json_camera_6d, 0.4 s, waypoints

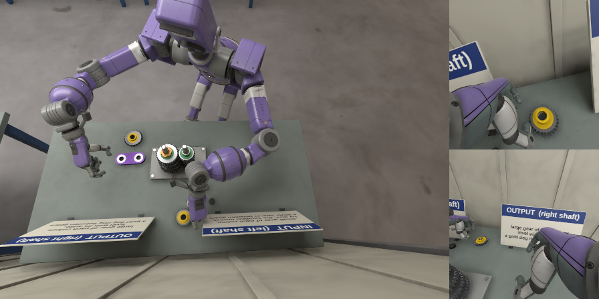R -429 54 779, 43 37 82, -11 93 -36, 35, tips 15 12 111, 15 81 112, 6 44 74, -10 40 66. L -134 258 841, -30 41 86, -31 -90 32, 27, tips 16 -17 106, 16 -76 107, 6 -43 74, -10 -40 66. Base. Camera 944, 6 -35 -93
{"right": {"position": [-0.429, 0.054, 0.779], "rotation": [0.897, -0.064, -0.438, -0.109, 0.927, -0.358], "gripper": 0.035, "thumb": [0.015, 0.012, 0.111], "index": [0.015, 0.081, 0.112], "middle": [0.006, 0.044, 0.074], "ring": [-0.010, 0.040, 0.066]}, "left": {"position": [-0.134, 0.258, 0.841], "rotation": [-0.903, 0.165, -0.397, -0.305, -0.896, 0.322], "gripper": 0.027, "thumb": [0.016, -0.017, 0.106], "index": [0.016, -0.076, 0.107], "middle": [0.006, -0.043, 0.074], "ring": [-0.010, -0.040, 0.066]}, "base": [0.000, 0.000, 0.000]}

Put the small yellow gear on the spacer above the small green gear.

{"right": {"position": [-0.429, 0.054, 0.779], "rotation": [0.897, -0.064, -0.438, -0.109, 0.927, -0.358], "gripper": 0.035, "thumb": [0.015, 0.012, 0.111], "index": [0.015, 0.081, 0.112], "middle": [0.006, 0.044, 0.074], "ring": [-0.010, 0.040, 0.066]}, "left": {"position": [-0.170, 0.281, 0.874], "rotation": [-0.903, 0.164, -0.397, -0.305, -0.896, 0.322], "gripper": 0.027, "thumb": [0.016, -0.018, 0.106], "index": [0.016, -0.076, 0.107], "middle": [0.006, -0.043, 0.075], "ring": [-0.010, -0.041, 0.065]}, "base": [0.000, 0.000, 0.000]}
